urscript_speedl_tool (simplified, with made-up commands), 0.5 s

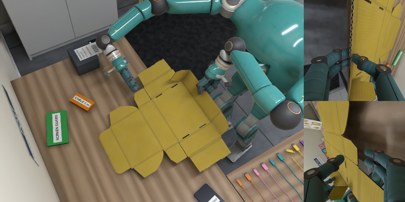R -53 1115 787, 55 54 -63, -8 79 61, 40, tips 0 -29 145, 12 27 147, -12 28 147. L 216 1037 714, -41 88 -23, -77 -47 -43, 0, tips 0 2 143, 12 -12 145, -12 -12 145. Base. Camera 1199, 2 84 54, 100 -2 0

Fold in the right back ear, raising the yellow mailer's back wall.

right: speedl(in_tool([0.000, 0.001, 0.052, 0.00, 0.00, 0.00]), a=5)
right: rq_move(173)
right: set_thumb([0.000, 0.000, 0.000])
right: set_index([0.000, 0.000, 0.000])
right: set_middle([0.000, 0.000, 0.000])
left: speedl(in_tool([0.000, 0.000, 0.000, 0.00, 0.00, 0.00]), a=5)
left: rq_move(255)
left: set_thumb([0.000, 0.000, 0.000])
left: set_index([0.000, 0.000, 0.000])
left: set_middle([0.000, 0.000, 0.000])
set_base([0.000, 0.000, 0.000])
